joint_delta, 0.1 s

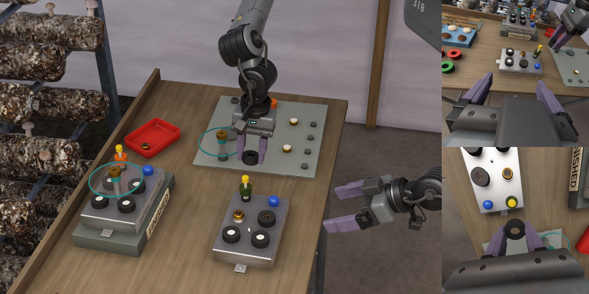R joints 44 56 -75 113 -70 -36 -101, 360 -258 131, 11 2 -99, 84 -54 8, 39. L joints 23 41 -109 120 52 -30 21, 277 11 162, 66 -56 -50, -64 -77 0, 94. Torso joints 638. Base. Camera 798 893 1111, -24 -75 -61, -94 33 -5

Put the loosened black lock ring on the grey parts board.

R459560496507558511470462 L499500500500501500499500 B500500500
